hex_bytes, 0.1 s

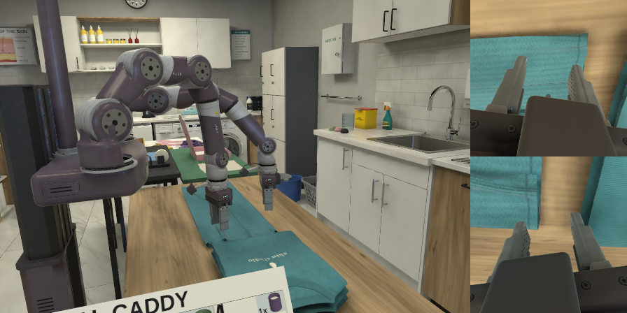R -68 456 1008, 0 100 -1, 53 0 -85, 50. L 104 446 1138, 0 100 0, 3 0 -100, 50. Base. Camera 1346, -1 22 97, 100 4 0

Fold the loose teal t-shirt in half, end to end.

7D77A88467F27FD87377A80884F8558097EF78B77C800800800
